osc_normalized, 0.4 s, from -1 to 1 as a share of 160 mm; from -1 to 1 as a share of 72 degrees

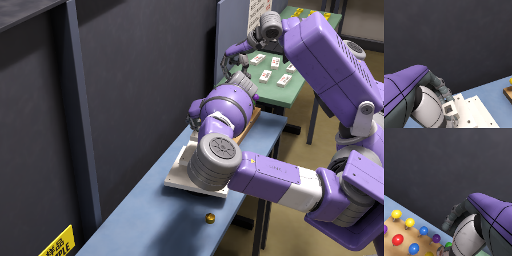R 560 -329 217, 0 0 -100, 100 0 0, 28, tips 15 25 124, 24 68 125, 6 68 125, -10 40 66. L 519 -4 208, 4 -27 -96, -99 -14 -1, 21, tips 15 -30 124, 23 -66 125, 6 -66 125, -10 -43 55. Camera 50 1063 980, 36 -75 -55, -90 -44 2

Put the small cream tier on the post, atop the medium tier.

[0.000, 0.000, 0.000, 0.000, 0.000, 0.000, 0.41, 0.000, 0.000, 0.000, 0.000, 0.000, 0.000, 0.000, 0.000, 0.000, 0.000, 0.000, 0.000, 0.001, -0.001, -0.051, 0.000, 0.000, 0.000, 0.87, 0.000, 0.000, 0.000, 0.000, 0.000, 0.000, 0.000, 0.000, 0.000, 0.000, 0.000, 0.000]
